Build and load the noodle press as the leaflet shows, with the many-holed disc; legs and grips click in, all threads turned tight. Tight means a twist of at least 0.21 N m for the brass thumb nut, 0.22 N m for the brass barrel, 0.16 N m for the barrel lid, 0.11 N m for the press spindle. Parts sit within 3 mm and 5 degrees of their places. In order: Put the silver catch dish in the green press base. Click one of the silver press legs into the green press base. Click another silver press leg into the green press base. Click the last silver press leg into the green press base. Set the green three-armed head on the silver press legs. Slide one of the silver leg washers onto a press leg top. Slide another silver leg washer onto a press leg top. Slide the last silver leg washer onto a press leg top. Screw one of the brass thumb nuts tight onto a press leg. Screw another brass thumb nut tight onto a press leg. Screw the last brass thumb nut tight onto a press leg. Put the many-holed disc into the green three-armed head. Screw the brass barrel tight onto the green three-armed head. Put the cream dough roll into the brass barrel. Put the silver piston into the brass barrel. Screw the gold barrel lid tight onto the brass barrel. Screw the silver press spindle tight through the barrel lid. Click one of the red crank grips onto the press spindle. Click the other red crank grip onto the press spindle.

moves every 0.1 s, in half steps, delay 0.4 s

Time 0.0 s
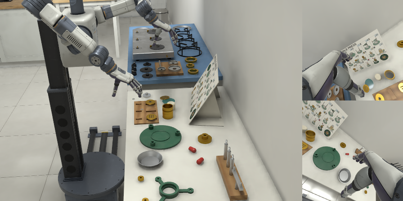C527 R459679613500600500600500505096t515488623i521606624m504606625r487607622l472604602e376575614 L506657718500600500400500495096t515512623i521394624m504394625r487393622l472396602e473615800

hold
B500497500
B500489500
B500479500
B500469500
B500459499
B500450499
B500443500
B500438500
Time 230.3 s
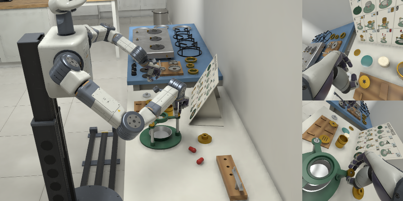C527 R518724643499600500523500597024t515526624i524564626m506564626r490540566l478539560e466686555 L489717728500600500434500425012t517472607i517434608m507456574r490460566l479461559e418654772

R500498500500514500500t503529489i498485495m499486494r500500497l501500497
R500498502500528500500m499485494r500500497
R500498502500534500500t504529488i496484494m500485493l500500498e491506491
R500498500500536500500t505531488r500500497l500500498
R502500500500538500500t506531487m500485493l500500498
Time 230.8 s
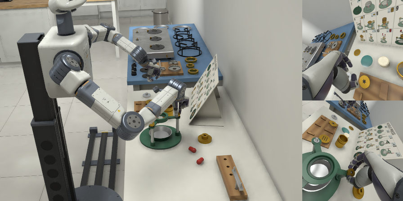C527 R518724643499600500525500597018t515529624i525562625m506563625r490540563l479540557e466686555 L489717728500600500434500425012t517472607i517434608m507456574r490460566l479461559e418654772

R502500500500538500500t506532487i497483494r500501497l500501498
R500498500500536498500t506533486i497483493m499484493l500501498
R500500500500536498500t507537483i497481492m499482491r500501498l500501498
R502500500500536500500t508539481i496480491m499480490r500501498
R502500500500536500500l500501499
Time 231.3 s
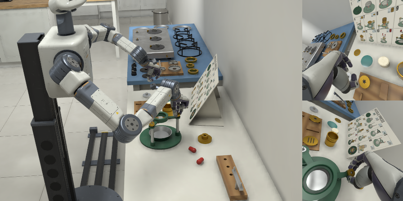C527 R518724643499600500554500584018t513529624i524561625m506562625r490540559l479540554e464689553 L489717728500600500434500425012t517472607i517434608m507456574r490460566l479461559e418654772

R502498502500536500500t509539481r500501499l500501499
R502498500500536500500r500502499
R502500500498536500500
R502500500498538500500
R502498500500538500500
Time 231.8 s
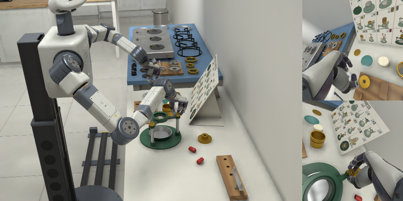C527 R518724643500600501579500561017t512530624i525560625m505562625r490541557l478541551e460693556 L489717728500600500434500425012t517472607i517434608m507456574r490460566l479461559e418654772

R502498500500536500500t512539480
R502498500498528500500
R502498498498518500500
R502498498500514500500
R502498498500514500500t514539480i495480491
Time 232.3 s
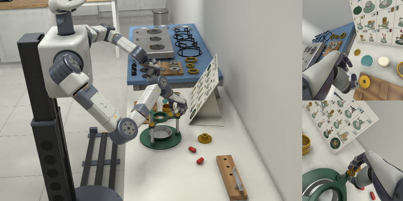C527 R518724643500600501595500532017t510530623i525560625m504562625r490543556l478542551e458698562 L489717728500600500434500425012t517472607i517434608m507456574r490460566l479461559e418654772

R502500498500514500500
R500500500500512500500
R500500502500512502500t515541480m500482491e505498509
R500500500498514502500
R500500500498514500500
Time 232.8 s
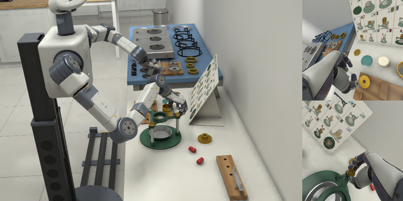C527 R518724643500600501598500518017t509530623i524560625m505562625r490543556l478542551e457699567 L489717728500600500434500425012t517472607i517434608m507456574r490460566l479461559e418654772

R500500500500512500500
R500500500500512500500
R500500500500514500500t516541479m503484491
R500500500500498500500
hold
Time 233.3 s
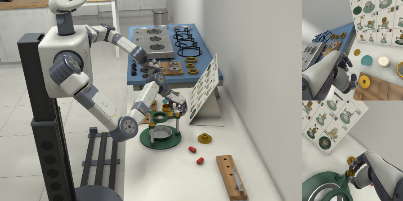C527 R519724643500600501600500505017t510529624i521561625m502560624r490543556l478542551e458699569 L489717728500600500434500425012t517472607i517434608m507456574r490460566l479461559e418654772

hold
hold
hold
Rt511530488i500484494m500489495
Rt503509498i500495499m500496499
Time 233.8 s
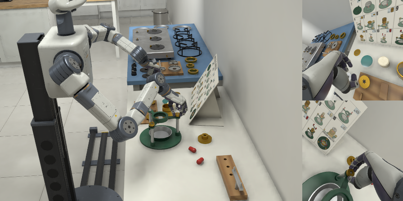C527 R519724642500600501600500504018t512529624i521562625m505560624r490543556l478542551e458700570 L489717728500600500434500425012t517472607i517434608m507456574r490460566l479461559e418654772

Rt500499500i500501500m500501500
R500500502500502500500t500497500i499504500m500503500
R500500502t501494500i499506500m500505500
R500498502t503491500i500512500m501512500r500499502l500499501
R500492500t504492500i502508500r500498506l501498505
R500488498t503497500m501507500r500498505l500498504
R500482500t502501500i502500500r500498504l501498504
R500476496t501500500i501502500m501502500r500498503l501498503
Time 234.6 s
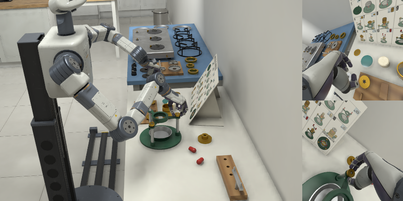C527 R519724643500600501600500503025t511525624i521566625m504564625r490543556l478542551e458700570 L489717728500600500434500425012t517472607i517434608m507456574r490460566l479461559e418654772

R498462480r500499503l501499503
R497454455500498500500
R496470419500496500500r500500502
R494494387500496502500l500501501e472494399
R491508372500494502500r500500502e456492383
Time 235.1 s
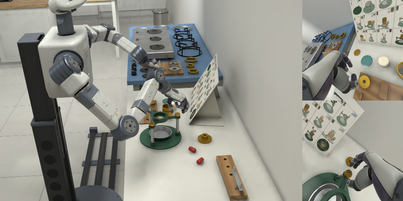C527 R519719642500600501600500503041t515519624i523574625m506575625r491540563l479538557e459699570 L489717728500600500434500425012t517472607i517434608m507456574r490460566l479461559e418654772

R489514370500492500500e444488382
R489520370500492500500l500500501e436480383
R489522370500492500500e429470386
R491522372500492500500e426460396
R491524370500492500500e426448402
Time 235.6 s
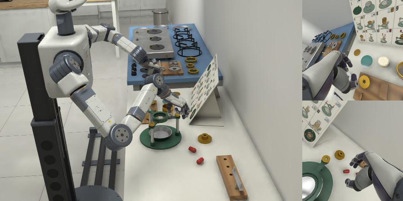C527 R517715616500600501600500507042t515518624i523575625m506575625r491539565l479539559e454697550 L489717728500600500434500425012t517472607i517434608m507456574r490460566l479461559e418654772

R491526370500492500500
R491526370500492500500
R491526370500492500500
R491528370498492500500
R491528370498492500500
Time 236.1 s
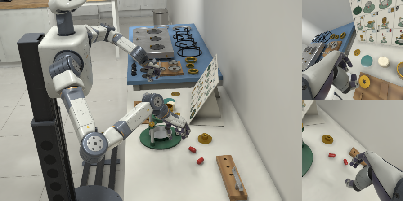C527 R515721581500600501599500515043t515518624i523575625m506575625r490540566l479539560e435688520 L489717728500600500434500425012t517472607i517434608m507456574r490460566l479461559e418654772

R491528372500492500500
R489530370500492500500
R491532372500494500500
R491534374500494500500
R491538378500494500500
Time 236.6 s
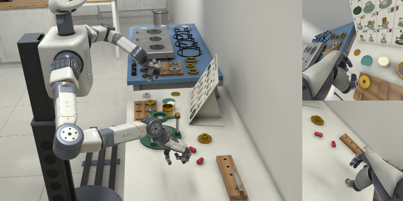C527 R512728546500600500597500523043t515518624i523575625m506575625r490540566l479539560e418668502 L489717728500600500434500425012t517472607i517434608m507456574r490460566l479461559e418654772

R493542393500496500500
R493548415500496500500
R495554451
R498556482
R500536496
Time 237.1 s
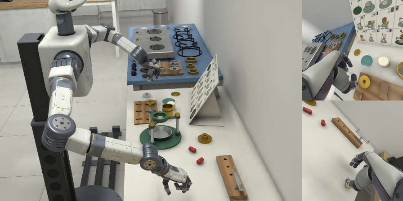C527 R510736515500600500596500528043t515518624i523575625m506575625r490540566l479539560e413655497 L489717728500600500434500425012t517472607i517434608m507456574r490460566l479461559e418654772

R500512500
hold
hold
R502508498498498500500
R504518498
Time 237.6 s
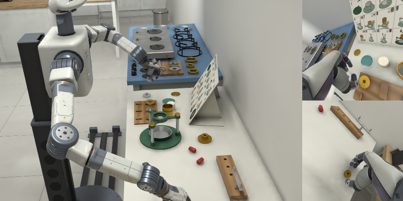C527 R509749502500600501595500530043t515518624i523575625m506575625r490540566l479539560e414666500 L489717728500600500434500425012t517472607i517434608m507456574r490460566l479461559e418654772

R504524500
R502524500
R500520500
R500514498
hold
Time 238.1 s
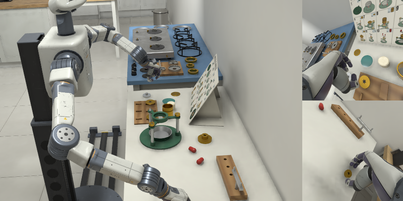C527 R510752502500600500595500531043t515518624i523575625m506575625r490540566l479539560e414667501 L489717728500600500434500425012t517472607i517434608m507456574r490460566l479461559e418654772

hold
hold
Rt500504500i500495500m500496500
hold
hold
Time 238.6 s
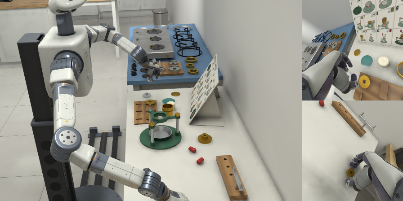C527 R510756502500600500595500531043t515518624i523575625m506575625r490540566l479539560e415671503 L489717728500600500434500425012t517472607i517434608m507456574r490460566l479461559e418654772

Rt500503500i500495500m500496500
Ri500495500
Rt500503500m500496500
Rt500503500i500495500m500496500
Rt500503500i500495500
Rt500503500i500495500m500496500
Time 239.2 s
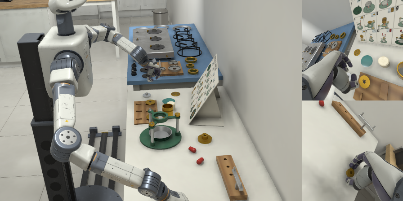C527 R510755502500600499595500531034t515522624i523570625m506571625r490540566l479539560e415671503 L489717728500600500434500425012t517472607i517434608m507456574r490460566l479461559e418654772

Rt500500501i501500500m500496501
Rt500498501m500496501
Rt500499500m500496500
Rm500494500
Ri499500500m500494500
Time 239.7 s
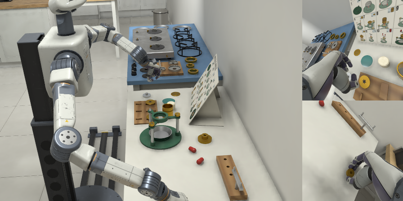C527 R510755502500600499595500531024t515525624i524563626m506565625r490540566l479539560e415671503 L489717728500600500434500425012t517472607i517434608m507456574r490460566l479461559e418654772

Rt500505499i499498499m500499499
Rt500511498i499496499m500499498r500501498l500501498
Rr500500497l501500497
Rm500497498
Ri499495499m500495498r500500497l501500497
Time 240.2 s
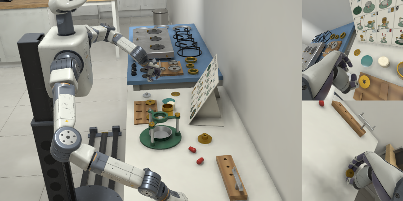C527 R510755502500600499595500531024t515524625i524564626m506560626r490540566l479539560e415671503 L489717728500600500434500425012t517472607i517434608m507456574r490460566l479461559e418654772

Rt501509498r500500497
Rl500500498
Rr500500497l500500498
Rl500500498
R496488502500498500500
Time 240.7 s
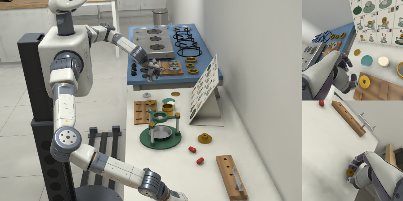C527 R510755502500600500595500531020t515527624i524563625m506561625r491540563l479539557e415671503 L489717728500600500434500425012t517472607i517434608m507456574r490460566l479461559e418654772

R492466503500496500500r499501498l500501498
R478448518500492500500
R455446544500486500500
R438452574500478500500r500501499l500501499
R435456600502470502500t501511498i499494498m499495498
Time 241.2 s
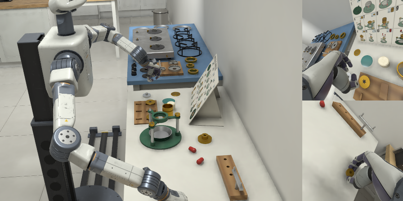C527 R509754502500600499595500532020t515527624i523563625m507560625r491540559l479539553e415670502 L489717728500600500434500425012t517472607i517434608m507456574r490460566l479461559e418654772

R440460614502464502500t502512497i499493498m499494498r500501499l500501499
R445460621502460500500t502514497r500501499
R451462624502458500500
R456464628502456500500r500502499
R462464629502454500500i499492497
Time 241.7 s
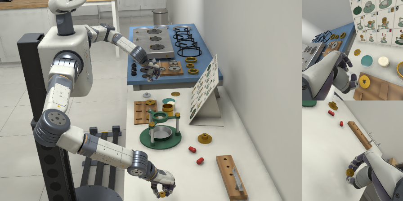C527 R496740520500600499587501550020t515527624i523563625m506560625r490541557l478541551e409649495 L489717728500600500434500425012t517472607i517434608m507456574r490460566l479461559e418654772

R466464629502450500500e493566505
R470466630500450500500
R474466634500448500500
R476466632502448502500t501511497i499494498m500496498
R480466635502448502500t501513497i499493498m500495498
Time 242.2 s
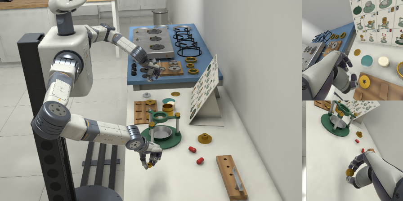C527 R483730554500600500560500580019t516527624i523563625m506560625r490543556l478542551e410641494 L489717728500600500434500425012t517472607i517434608m507456574r490460566l479461559e418654772

R484468635500450500500t500511497i499494498m500496498
R488468633500450500500t500510497
R492468634502452500500t500509498
R494470636502452500500t501509498i499495499
R498472635500456500500t501510498
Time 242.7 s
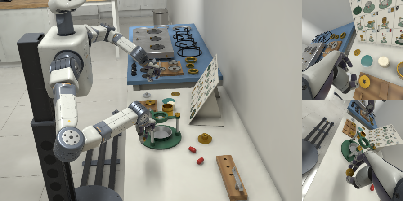C527 R476721590500600500516500599019t515527624i523563625m506560625r490543556l478542551e418672504 L489717728500600500434500425012t517472607i517434608m507456574r490460566l479461559e419654772

R506474637500458500500t501512497i499494498
R512478634500462500500t501513497i499493498m500495498
R519482631502466500500t501514497
R526492615502472500500t501514496
R534506598502478500500i499492498
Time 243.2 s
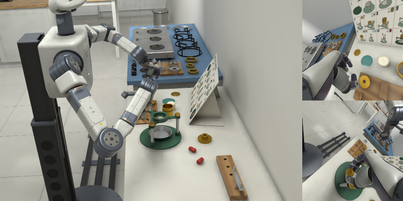C527 R475713626501600500472500596020t515527624i523563625m506560625r490543556l478542551e447691532 L489717728499600500434500425012t517472607i517434608m507456574r490460566l479461559e419654772

R531522568500484500500
R521538534500492500500
R509538509502496498500
Rt501511497i499493497m500496498
Rt501509498i499494498
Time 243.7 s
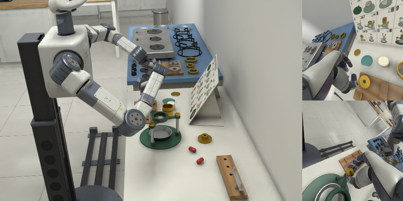C527 R482712657500600500447500585019t515528624i523563625m506560625r490543556l478542551e467690566 L489717728500600500434500425012t517472607i517434608m507456574r490460566l479461559e419654772

Rm500497499
Rt501509498
hold
R502500502
R502502504
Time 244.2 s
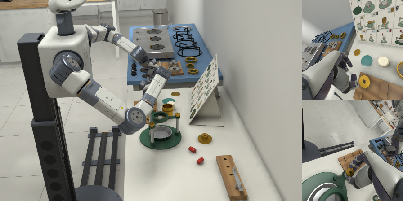C527 R483718660500600500444500583019t515527624i523562625m506560625r490543556l478542551e467691571 L489717728500600500434500425012t517472607i517434608m507456574r490460566l479461559e418654772

R502506502
R500510500
R500510500
R500508500
R500506500
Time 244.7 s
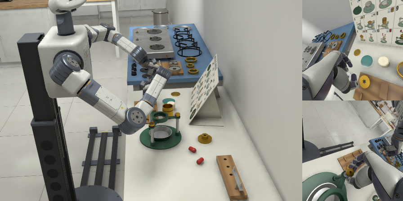C527 R484718660500600501444500583020t515527624i523563625m506560625r490543556l478542551e467691571 L489717728500600500434500425012t517472607i517434608m507456574r490460566l479461559e418654772

R500508500
R500510500
R500510500
R500510500
hold
